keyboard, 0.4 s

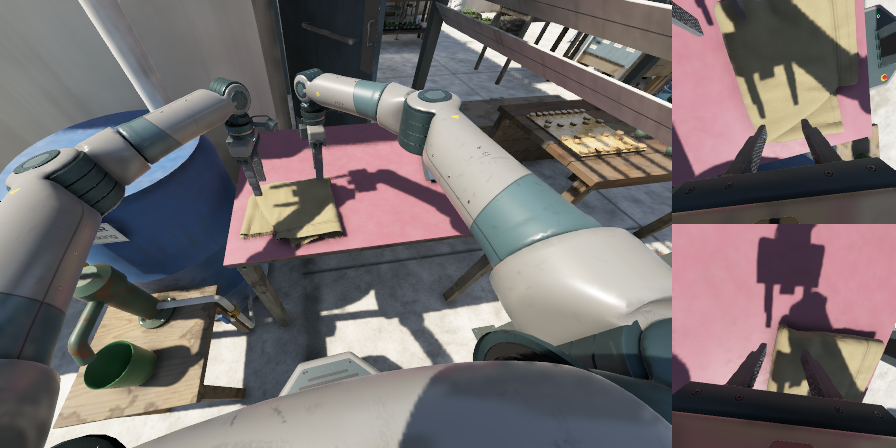R -60 504 622, 2 99 -12, 19 -12 -97, 64. L -243 491 537, 2 100 -7, 6 -7 -100, 64. Base. Head -12 52. Camera 574, 0 79 61, 100 0 0

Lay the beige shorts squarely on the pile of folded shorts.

L> a12 f10 w30 k2 q5
